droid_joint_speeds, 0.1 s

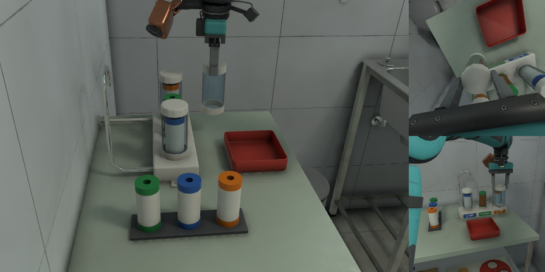R joints -14 16 80 0 83 -29, 801 190 192, 0 0 -100, -69 72 0, 57. Camera 157 878 536, 60 -62 -50, -71 -71 3

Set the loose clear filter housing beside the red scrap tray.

[0.03, 0.01, 0.19, 0.00, -0.20, -0.03, 0.57]
